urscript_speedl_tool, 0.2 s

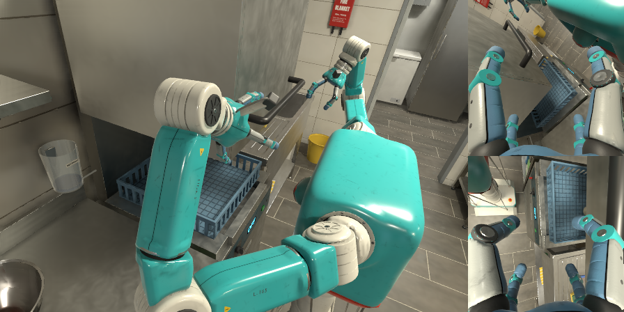R 346 374 998, -45 88 -15, -33 -1 94, 91, tips 0 -52 123, 51 0 123, 0 52 123, -51 0 123. L 40 262 509, 40 52 76, 84 13 -53, 126, tips 0 73 123, 73 0 123, 0 -73 123, -73 0 123. Camera 936, 5 54 84, 100 -8 0

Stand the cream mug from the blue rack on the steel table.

speedl(in_tool([-0.049, -0.005, 0.098, 0.00, 0.00, 0.00]), a=5) # right
rq_move(71) # right
set_thumb([0.000, 0.000, 0.000]) # right
set_index([0.000, 0.000, 0.000]) # right
set_middle([0.000, 0.000, 0.000]) # right
set_ring([0.000, 0.000, 0.000]) # right
speedl(in_tool([-0.093, 0.018, 0.058, 0.00, 0.00, 0.00]), a=5) # left
rq_move(0) # left
set_thumb([0.000, 0.000, 0.000]) # left
set_index([0.000, 0.000, 0.000]) # left
set_middle([0.000, 0.000, 0.000]) # left
set_ring([0.000, 0.000, 0.000]) # left
